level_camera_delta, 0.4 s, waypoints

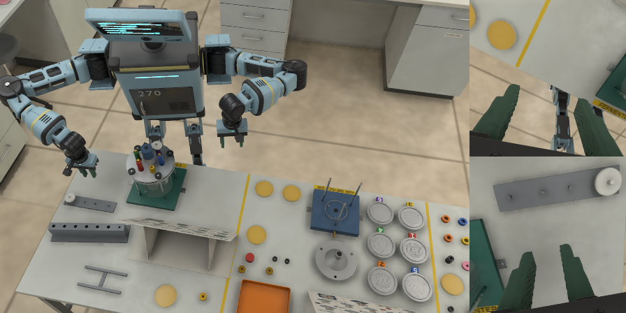R -604 1374 908, 1 100 0, -99 1 10, 28. L -9 1199 933, -1 100 0, -100 -1 -7, 60. Base. Camera 1539, 0 81 59, 100 0 0

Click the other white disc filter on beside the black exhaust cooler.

R384597468500496501500 L500501500500500500500 B500500500
